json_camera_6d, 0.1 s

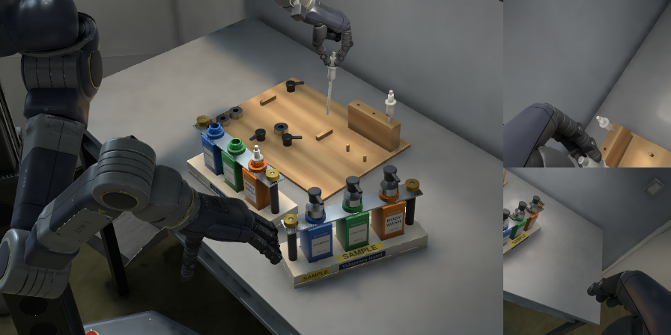R -34 126 1084, 7 77 63, 92 -29 26, 96, tips 15 -12 123, 21 106 124, 4 106 125, -13 107 122, -28 104 102. L 173 -232 1681, 9 78 63, -98 18 -8, 4, tips 15 -36 124, 23 -54 125, 6 -56 125, -10 -43 56, -22 -42 51. Base. Camera 1160, -7 -77 -63
{"right": {"position": [-0.034, 0.126, 1.084], "rotation": [-0.382, -0.564, 0.732, 0.922, -0.292, 0.256], "gripper": 0.096, "thumb": [0.015, -0.012, 0.123], "index": [0.021, 0.106, 0.124], "middle": [0.004, 0.106, 0.125], "ring": [-0.013, 0.107, 0.122], "little": [-0.028, 0.104, 0.102]}, "left": {"position": [0.173, -0.232, 1.681], "rotation": [0.174, 0.606, -0.776, -0.981, 0.175, -0.084], "gripper": 0.004, "thumb": [0.015, -0.036, 0.124], "index": [0.023, -0.054, 0.125], "middle": [0.006, -0.056, 0.125], "ring": [-0.010, -0.043, 0.056], "little": [-0.022, -0.042, 0.051]}, "base": [0.000, 0.000, 0.000]}

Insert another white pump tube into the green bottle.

{"right": {"position": [-0.034, 0.126, 1.084], "rotation": [-0.382, -0.563, 0.733, 0.922, -0.292, 0.256], "gripper": 0.096, "thumb": [0.015, -0.012, 0.123], "index": [0.021, 0.106, 0.124], "middle": [0.004, 0.106, 0.125], "ring": [-0.013, 0.107, 0.122], "little": [-0.028, 0.104, 0.102]}, "left": {"position": [0.132, -0.224, 1.658], "rotation": [0.055, 0.619, -0.783, -0.996, 0.093, 0.004], "gripper": 0.000, "thumb": [0.016, -0.047, 0.121], "index": [0.022, -0.048, 0.123], "middle": [0.006, -0.051, 0.123], "ring": [-0.010, -0.043, 0.056], "little": [-0.021, -0.042, 0.051]}, "base": [0.000, 0.000, 0.000]}
